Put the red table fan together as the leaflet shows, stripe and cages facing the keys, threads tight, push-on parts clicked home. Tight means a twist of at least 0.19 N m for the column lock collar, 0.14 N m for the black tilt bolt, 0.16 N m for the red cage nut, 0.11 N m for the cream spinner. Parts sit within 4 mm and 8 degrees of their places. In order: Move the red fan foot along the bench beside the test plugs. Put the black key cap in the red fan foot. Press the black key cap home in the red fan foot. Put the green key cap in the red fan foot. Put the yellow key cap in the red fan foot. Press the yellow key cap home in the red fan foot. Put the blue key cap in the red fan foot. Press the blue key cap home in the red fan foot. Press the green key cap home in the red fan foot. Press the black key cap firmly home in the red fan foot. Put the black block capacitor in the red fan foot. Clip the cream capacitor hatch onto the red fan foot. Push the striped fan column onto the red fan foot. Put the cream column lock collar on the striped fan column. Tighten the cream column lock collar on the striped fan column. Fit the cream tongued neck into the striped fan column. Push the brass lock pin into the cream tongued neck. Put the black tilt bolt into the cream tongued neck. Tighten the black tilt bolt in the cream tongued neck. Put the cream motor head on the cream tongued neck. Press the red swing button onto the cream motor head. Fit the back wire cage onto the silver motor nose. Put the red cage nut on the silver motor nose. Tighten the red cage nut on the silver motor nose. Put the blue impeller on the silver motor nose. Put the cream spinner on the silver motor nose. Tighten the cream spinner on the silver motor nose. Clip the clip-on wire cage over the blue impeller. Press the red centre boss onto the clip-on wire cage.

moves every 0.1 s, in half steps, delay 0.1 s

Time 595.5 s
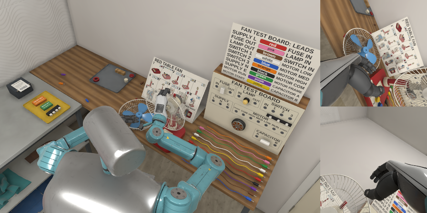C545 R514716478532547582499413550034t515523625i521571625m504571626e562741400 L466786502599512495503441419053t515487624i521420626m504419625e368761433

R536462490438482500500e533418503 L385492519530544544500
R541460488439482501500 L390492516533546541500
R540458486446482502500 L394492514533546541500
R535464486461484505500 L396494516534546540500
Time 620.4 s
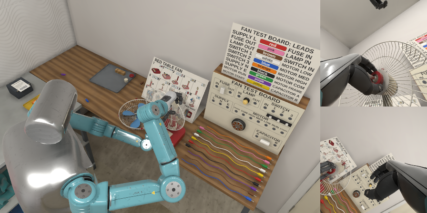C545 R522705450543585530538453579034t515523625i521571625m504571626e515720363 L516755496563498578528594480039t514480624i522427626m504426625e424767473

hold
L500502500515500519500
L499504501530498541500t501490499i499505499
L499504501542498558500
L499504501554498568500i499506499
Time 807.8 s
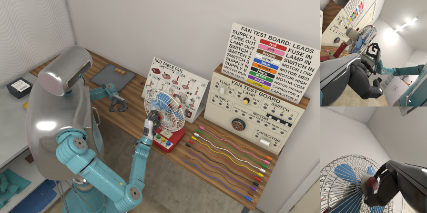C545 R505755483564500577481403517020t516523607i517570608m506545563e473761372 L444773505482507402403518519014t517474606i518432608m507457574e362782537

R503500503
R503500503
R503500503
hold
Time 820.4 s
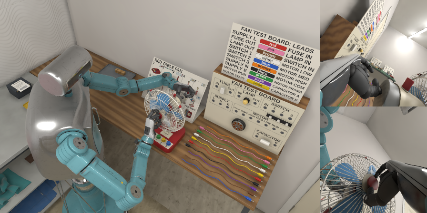C545 R507755485564500577481403517020t517523606i518570608m506545563e474761374 L542754514502511401403523500011t517471605i518432608m507457574e450757542

L498502490t501505502
R507500507
Lt502506502
hold
Lt502507502
hold
Lt502508501
hold
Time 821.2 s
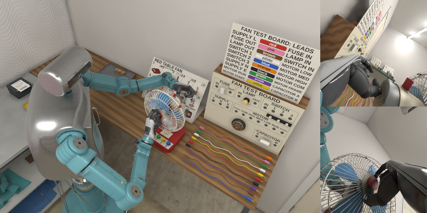C545 R507755485564500577481403516020t517523606i518570608m506545563e474761374 L543753514502511401403524500012t517472605i518432608m507457574e450756542

Lt503509501
hold
Lt503509502
R506500505 L498502490t503510502
R504500504 L500502492
R503500503 L500502494
R501500501 L500502497
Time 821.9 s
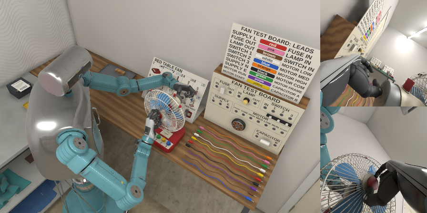C545 R507755485564500577481403516020t517523606i518570608m506545563e474761374 L543753514502511401403524501014t517473606i518432608m507457574e451756542

L501502499t502509501
R500500500 L500502500t502508500
R500500497 L501502501t501507500
L501500501t501507500
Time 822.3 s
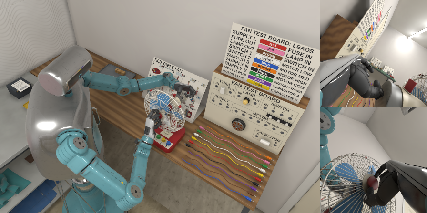C545 R507755485564500577481403517020t517523606i518570608m506545563e474761373 L543754515502511401403524500018t519478606i518432608m507457574e451755542

R499500499 L501500501t501506500
Lt500505500
R497500497 Lt500504501
hold
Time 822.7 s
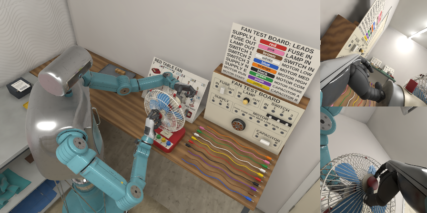C545 R506755485564501577481403517020t517523607i518570608m506545563e474761373 L544754515503511401403523500024t519484607i518432608m507457574e452754542

Lt500500499
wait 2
L501498499
hold
Lt500499500
Lt499493499
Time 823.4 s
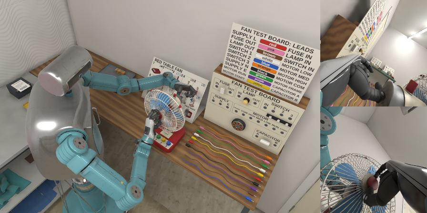C545 R506755485564501577481403517020t517523607i518570608m506545563e474761373 L544754515503511401403523500023t519483607i518432608m507457574e452754542

Lt499492500
Lt499492499
Lt499496500
L500500500
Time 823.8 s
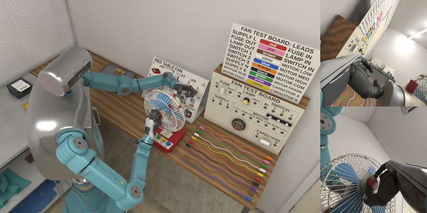C545 R506755485564501577481403517020t517523607i518570608m506545563e474761373 L544754515503511401403523500014t518474606i518432608m507457574e452754542

R500500497 L502500504
R501500499 L505500507
L506498508
Rt500510497i501489496 L506500505
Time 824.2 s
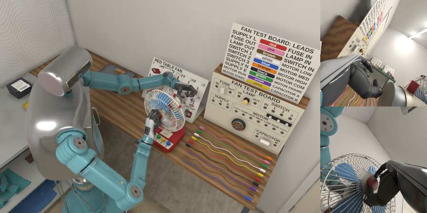C545 R507755485564501577481403517020t517523607i518570608m506545563e474761373 L545754516503511401403523500014t517474606i518432608m507457574e453752542

R500500500t500503499i500496499 L504500504
Rt500499500i500501500
Rt500498500
Rt500498500i500502500
Rt500497500i500502500
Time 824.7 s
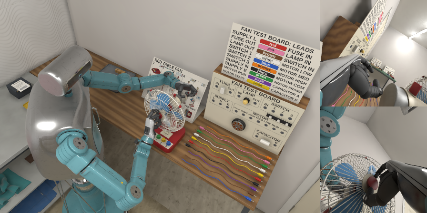C545 R507755484564501577481403517023t517521607i518571609m506545563e474761373 L545754517503511401403523500014t517474606i518432608m507457574e454750542

Rt499494500i499507499m500500502
Rt499496500m500499506
Ri499504499m500498507
Rm500499507
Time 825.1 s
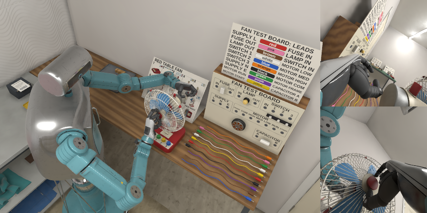C545 R507755484564501577481403517030t516516607i517578608m506543568e474761373 L545754517503511401403523500014t517474606i518432608m507457574e454751542

Rm500500505
Ri500499500m500501504
hold
hold
